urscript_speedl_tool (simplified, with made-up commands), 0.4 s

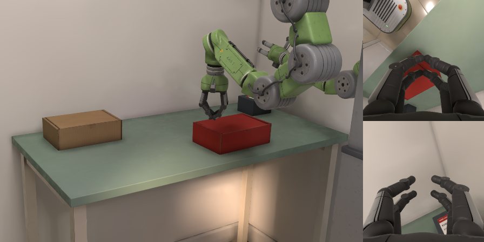R 384 311 2129, -32 -12 94, 87 34 34, 32, tips 18 -24 147, 18 24 147, -18 24 147, -18 -24 147. L 127 474 1627, 2 99 12, -99 0 17, 0, tips 19 7 146, 18 -5 146, -18 -8 146, -18 5 146. Base. Camera 634, 1 30 96, 100 -3 0

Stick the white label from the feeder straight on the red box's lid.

right: speedl(in_tool([-0.149, -0.026, -0.031, 0.71, -0.40, -2.13]), a=5)
right: rq_move(190)
right: set_thumb([0.000, 0.000, 0.000])
right: set_index([0.000, 0.000, 0.000])
right: set_middle([0.000, 0.000, 0.000])
right: set_ring([0.000, 0.000, 0.000])
left: speedl(in_tool([0.000, 0.000, 0.000, 0.00, 0.00, 0.00]), a=5)
left: rq_move(255)
left: set_thumb([0.000, 0.000, 0.000])
left: set_index([0.000, 0.000, 0.000])
left: set_middle([0.000, 0.000, 0.000])
left: set_ring([0.000, 0.000, 0.000])
set_base([0.000, 0.000, 0.000])
